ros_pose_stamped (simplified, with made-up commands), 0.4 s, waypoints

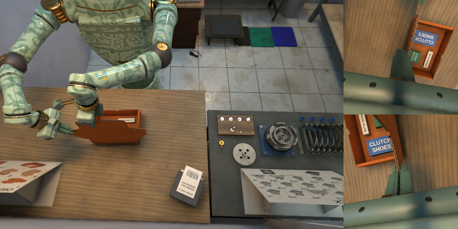R 610 -145 176, 0 46 -89, 100 2 1, 2. L 613 -18 276, 18 -19 -96, -98 -3 -17, 0. Base. Camera 893 291 984, -41 -2 -91, -1 100 -1
right_pose: {position: {x: 0.6098, y: -0.1450, z: 0.1762}, orientation: {x: -0.679, y: -0.696, z: -0.166, w: 0.165}}
right_gripper: {position: 0.0020}
left_pose: {position: {x: 0.6127, y: -0.0184, z: 0.2758}, orientation: {x: 0.706, y: -0.695, z: 0.132, w: 0.006}}
left_gripper: {position: 0.0000}
base: {forward: 0.0000, left: 0.0000, turn_left: 0.000}

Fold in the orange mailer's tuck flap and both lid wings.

right_pose: {position: {x: 0.6093, y: -0.1452, z: 0.1765}, orientation: {x: -0.679, y: -0.695, z: -0.168, w: 0.166}}
right_gripper: {position: 0.0000}
left_pose: {position: {x: 0.5703, y: -0.0199, z: 0.2562}, orientation: {x: 0.706, y: -0.696, z: 0.132, w: 0.009}}
left_gripper: {position: 0.0003}
base: {forward: 0.0000, left: 0.0001, turn_left: 0.000}
